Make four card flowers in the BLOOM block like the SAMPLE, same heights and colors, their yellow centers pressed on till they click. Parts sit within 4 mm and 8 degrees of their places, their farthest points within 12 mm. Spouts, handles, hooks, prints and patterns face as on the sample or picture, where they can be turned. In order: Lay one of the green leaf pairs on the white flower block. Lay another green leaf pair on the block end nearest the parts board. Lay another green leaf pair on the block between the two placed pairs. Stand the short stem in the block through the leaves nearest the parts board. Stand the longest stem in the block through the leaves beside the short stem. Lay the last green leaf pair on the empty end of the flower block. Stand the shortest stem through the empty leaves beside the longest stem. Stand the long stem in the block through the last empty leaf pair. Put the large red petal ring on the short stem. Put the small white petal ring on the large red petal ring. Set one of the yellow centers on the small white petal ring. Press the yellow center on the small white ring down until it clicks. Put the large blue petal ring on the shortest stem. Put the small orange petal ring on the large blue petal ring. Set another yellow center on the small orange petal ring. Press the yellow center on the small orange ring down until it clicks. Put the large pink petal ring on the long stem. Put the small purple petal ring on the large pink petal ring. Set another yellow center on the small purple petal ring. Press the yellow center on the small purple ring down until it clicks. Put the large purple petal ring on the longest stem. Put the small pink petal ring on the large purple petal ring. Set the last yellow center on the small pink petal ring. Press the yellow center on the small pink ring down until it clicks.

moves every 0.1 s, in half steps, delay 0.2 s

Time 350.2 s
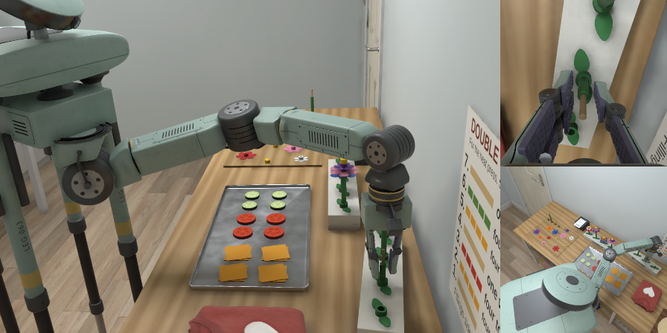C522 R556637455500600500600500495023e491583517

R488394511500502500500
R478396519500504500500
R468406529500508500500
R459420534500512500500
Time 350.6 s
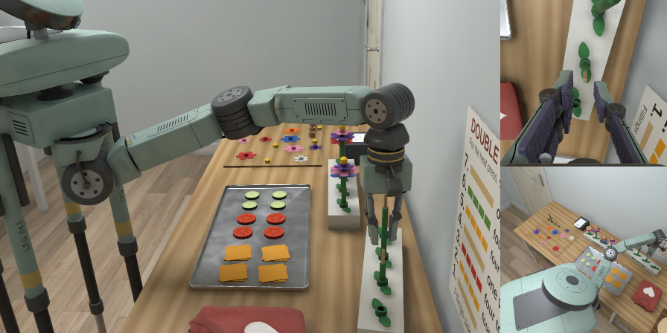C522 R554616456500600500600500494023e488573516

R462444534500510500500
R470466528501508502500
R484484516501504502500
hold
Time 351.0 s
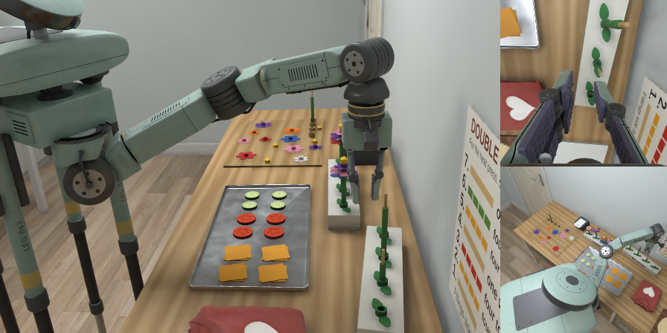C522 R547602462501600499599499488023e484567522

hold
hold
B500503505
B499507514
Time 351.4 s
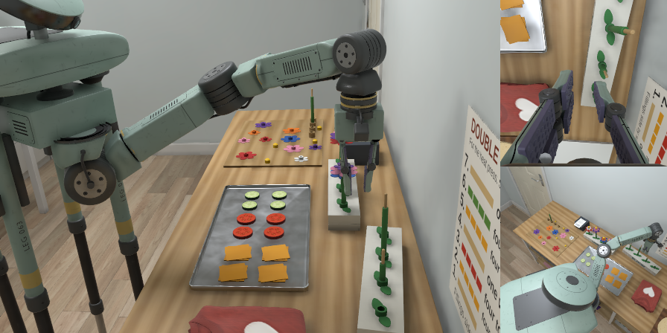C522 R545600464500600500599500486023e483566525

B499512525
B498517534
B498522543
B497526552
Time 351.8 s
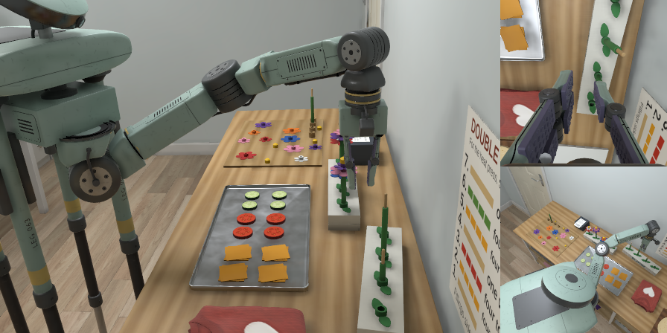C522 R549600474500600500599500490023e485566531

B496529560
B495532565
B495535570
B495537575
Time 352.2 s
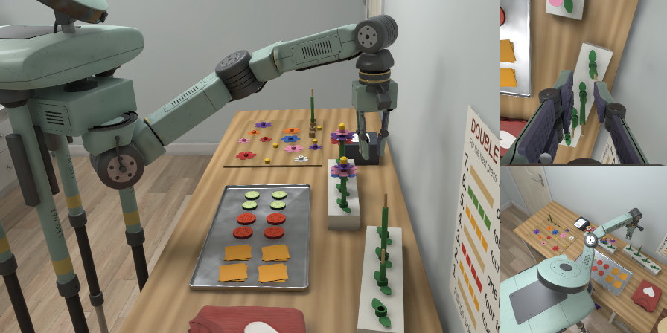C522 R565600518500600500600500507023e492566569

B495538576
B494539579
B494539579
B494538578
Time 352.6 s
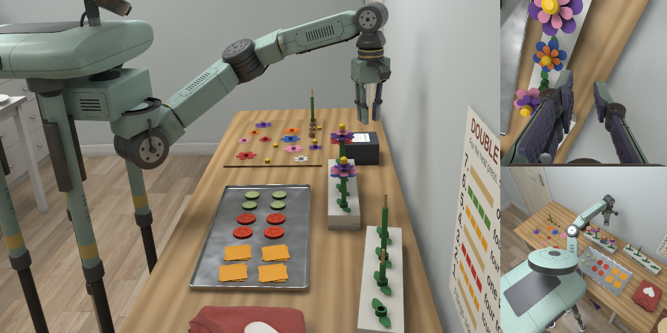C522 R574600579500600500596500529023e491566613

B495536575
B495536573
B496533567
B496530560
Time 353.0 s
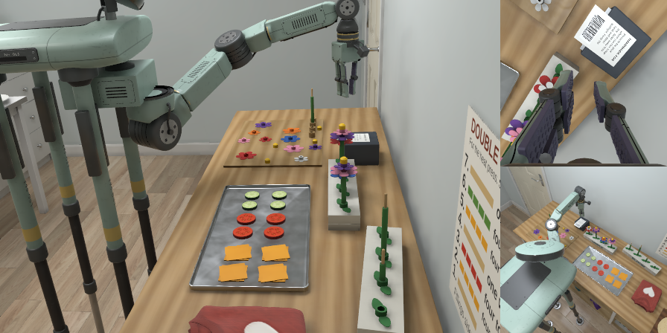C522 R569600634500600500588500548023e484566645

B497527554
B497522546
B498518537
B499513527
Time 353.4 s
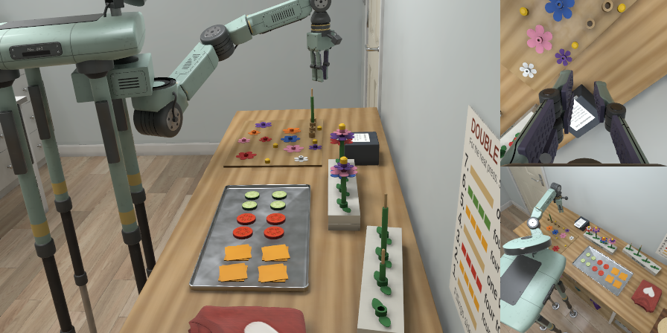C522 R554600687500600500576500564023e467566683

B500508517
hold
hold
hold
